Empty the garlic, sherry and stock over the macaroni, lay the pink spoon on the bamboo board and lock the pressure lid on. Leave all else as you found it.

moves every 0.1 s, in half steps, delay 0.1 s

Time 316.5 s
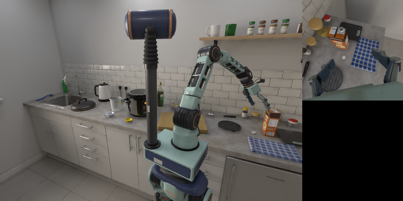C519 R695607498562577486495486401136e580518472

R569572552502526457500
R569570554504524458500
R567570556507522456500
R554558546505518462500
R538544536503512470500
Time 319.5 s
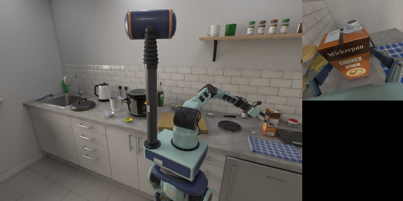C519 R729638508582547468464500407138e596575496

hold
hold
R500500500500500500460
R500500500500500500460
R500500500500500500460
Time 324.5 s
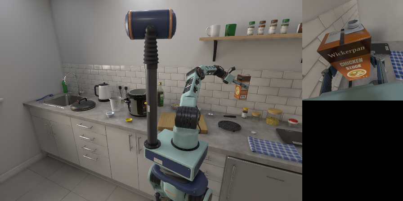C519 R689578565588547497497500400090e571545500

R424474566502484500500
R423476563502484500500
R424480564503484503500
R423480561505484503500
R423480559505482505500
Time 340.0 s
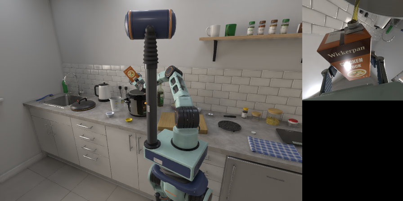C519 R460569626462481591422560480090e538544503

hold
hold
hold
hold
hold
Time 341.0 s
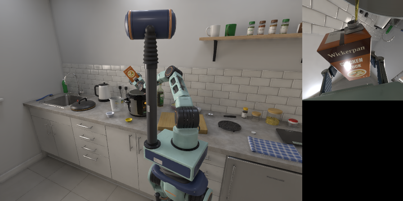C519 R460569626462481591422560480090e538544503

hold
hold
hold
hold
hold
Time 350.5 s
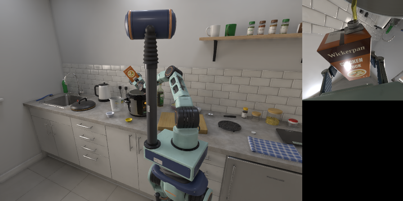C519 R460568626462481591422560480090e538544503

hold
hold
hold
hold
hold
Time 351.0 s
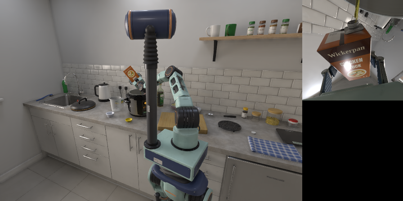C519 R460568626462481591422560480090e538544503

hold
hold
hold
hold
hold
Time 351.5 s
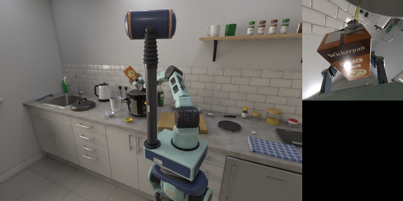C519 R460568626462481591422560480090e538544503

hold
hold
hold
hold
hold
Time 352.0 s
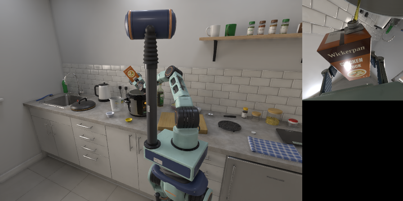C519 R460568626462481591422560480090e538544503

hold
hold
hold
hold
hold
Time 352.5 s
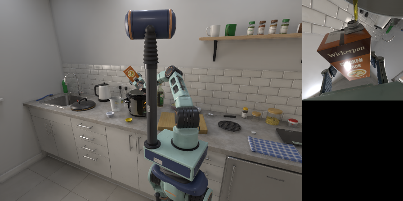C519 R460568626462481591422560480090e538544503

hold
hold
hold
hold
hold
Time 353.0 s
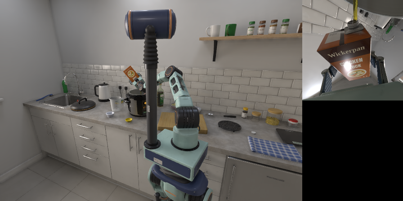C519 R460568626462481591422560480090e538544503

hold
hold
hold
hold
hold
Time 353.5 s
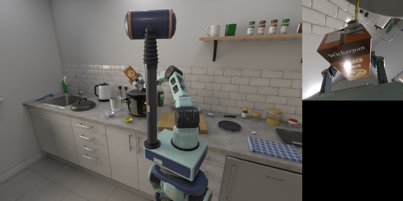C519 R460568626462481591422560480090e538544503

hold
hold
hold
hold
hold
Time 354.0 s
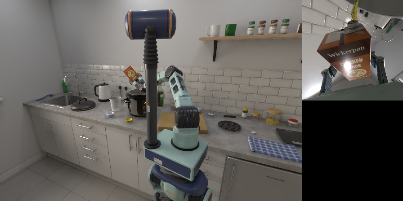C519 R460568626462481591422560480090e538544503

hold
hold
hold
hold
hold
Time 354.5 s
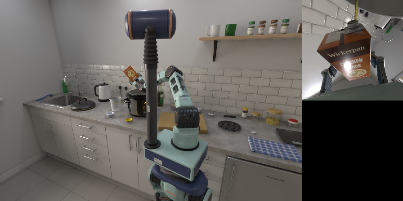C519 R460568626462481591422560480090e538544503

hold
hold
hold
hold
hold
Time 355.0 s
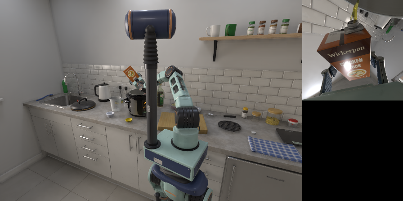C519 R460568626462481591422560480090e538544503

hold
hold
hold
hold
hold
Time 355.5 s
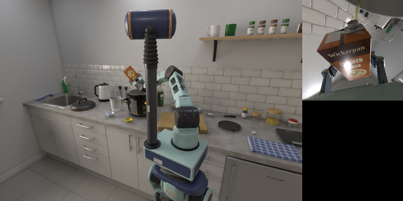C519 R460568626462481591422560480090e538544503

hold
hold
hold
hold
hold
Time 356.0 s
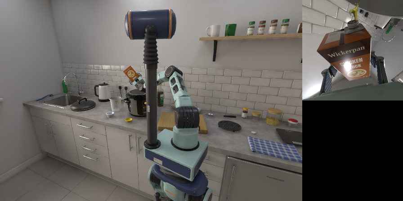C519 R460568626462481591422560480090e538544503

hold
hold
hold
hold
hold
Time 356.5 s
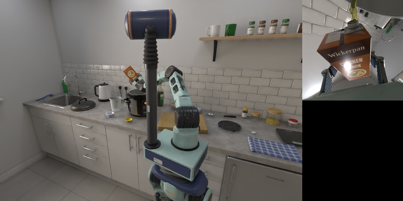C519 R460568626462481591422560480090e538544503

hold
hold
hold
hold
hold
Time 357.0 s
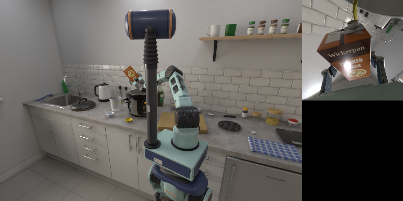C519 R460568626462481591422560480090e538544503

hold
hold
hold
hold
hold
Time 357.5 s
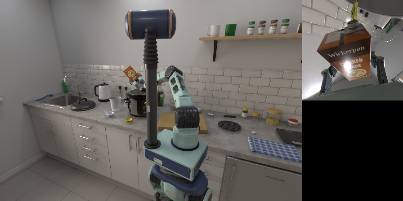C519 R460568626462481591422560480090e538544503

hold
hold
hold
hold
hold
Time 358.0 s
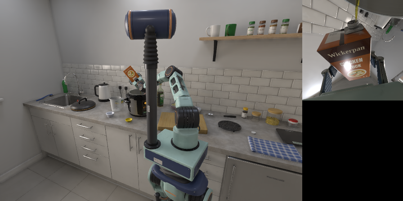C519 R460568626462481591422560480090e538544503

hold
hold
hold
hold
hold
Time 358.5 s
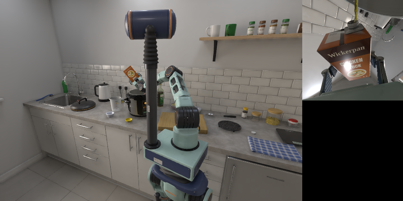C519 R460568626462481591422560480090e538544503

hold
hold
hold
hold
hold
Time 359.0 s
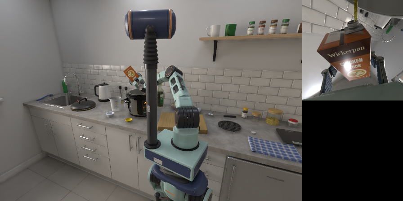C519 R460568626462481591422560480090e538544503

hold
hold
hold
hold
hold
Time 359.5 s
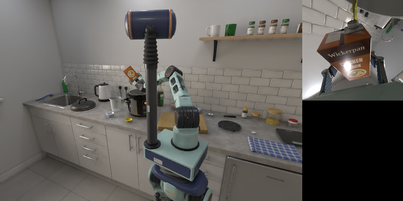C519 R460568626462481591422560480090e538544503

hold
hold
hold
hold
hold
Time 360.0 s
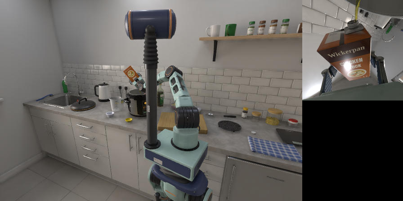C519 R460568626462481591422560480090e538544503

hold
hold
hold
hold
hold
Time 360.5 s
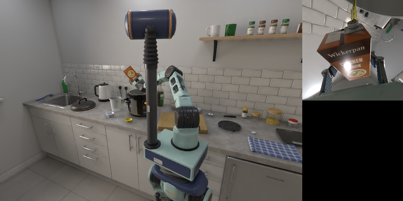C519 R460568626462481591422560480090e538544503

hold
hold
hold
hold
hold
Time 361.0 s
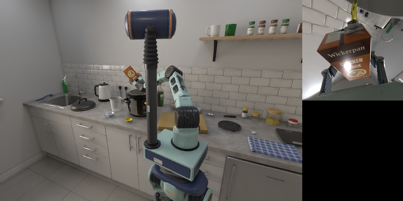C519 R460568626462481591422560480090e538544503

hold
hold
hold
hold
hold
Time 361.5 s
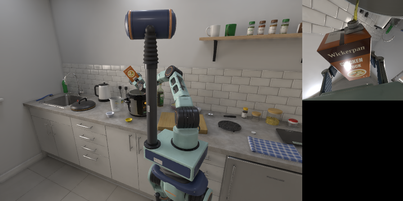C519 R460568626462481591422560480090e538544503

hold
hold
hold
hold
hold
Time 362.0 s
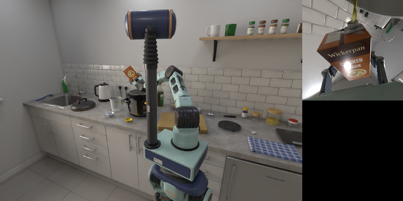C519 R460568626462481591422560480090e538544503

hold
hold
hold
hold
hold
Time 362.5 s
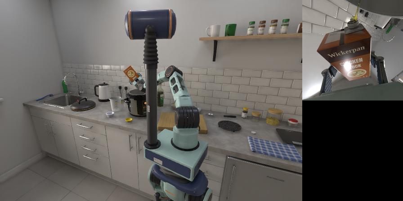C519 R460568626462481591422560480090e538544503

hold
hold
hold
hold
hold
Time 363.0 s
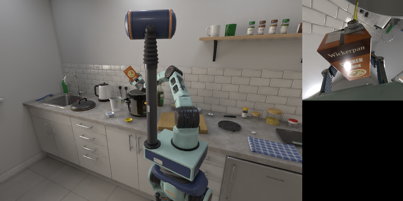C519 R460568626462481591422560480090e538544503

hold
hold
hold
hold
hold
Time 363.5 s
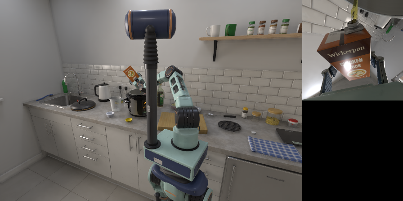C519 R460568626462481591422560480090e538544503

hold
hold
hold
hold
hold
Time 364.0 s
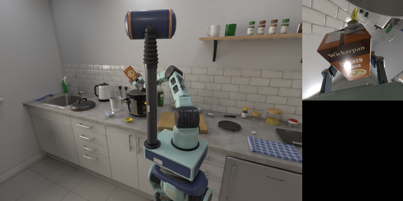C519 R460568626462481591422560480090e538544503

hold
hold
hold
hold
hold
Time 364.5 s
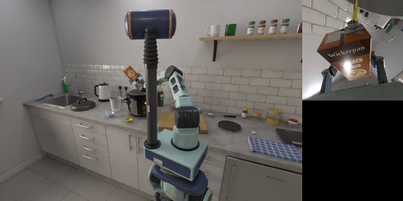C519 R460568626462481591422560480090e538544503

hold
hold
hold
hold
hold
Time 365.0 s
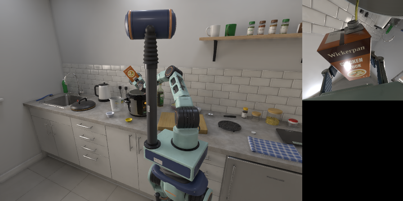C519 R460568626462481591422560480090e538544503

hold
hold
hold
hold
hold
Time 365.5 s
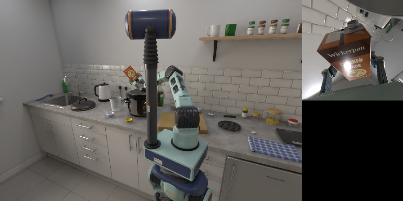C519 R460568626462481591422560480090e538544503

hold
hold
hold
hold
hold
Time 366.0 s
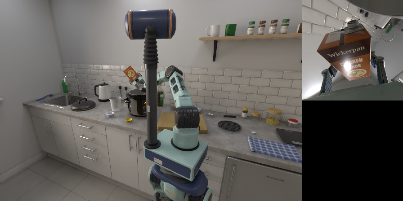C519 R460568626462481591422560480090e538544503

hold
hold
hold
hold
hold
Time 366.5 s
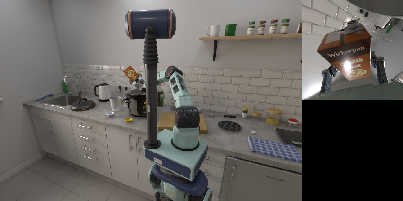C519 R460568626462481591422560480090e538544503

hold
hold
hold
hold
hold
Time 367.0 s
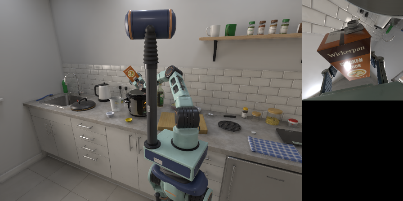C519 R460568626462481591422560480090e538544503

hold
hold
hold
hold
hold
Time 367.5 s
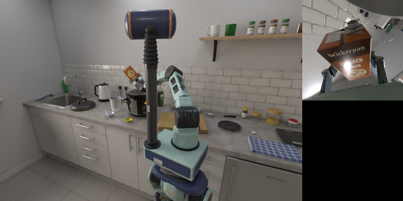C519 R460568626462481591422560480090e538544503

hold
hold
hold
hold
hold
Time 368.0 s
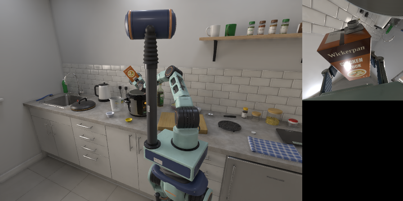C519 R460568626462481591422560480090e538544503

hold
hold
hold
R483508502499500485500
R466516504496500468500
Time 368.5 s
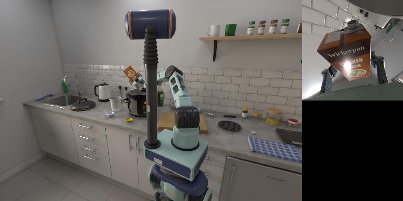C519 R460569626462482591423561480090e537543503

R447522505494498451500
R439528504492496440500
R441530498491494436500
R448526495491492436500
R461516492493490438500
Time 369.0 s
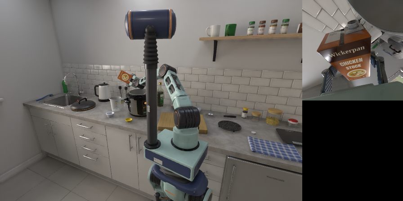C519 R445576627456508589463589474090e522538497

R477500492495490445500
R508458502498494456500
R538416513500500467500
R565404522500504473500
R583414529501508478500
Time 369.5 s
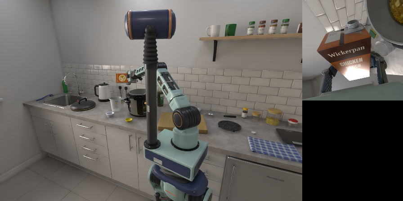C519 R446565628459529586504595470090e510532488

R599428533501512480500
R610440529501514480500
R617448525501514478500e529486501
R625452521501514480500e533484502
R628458515499516481500e530484497
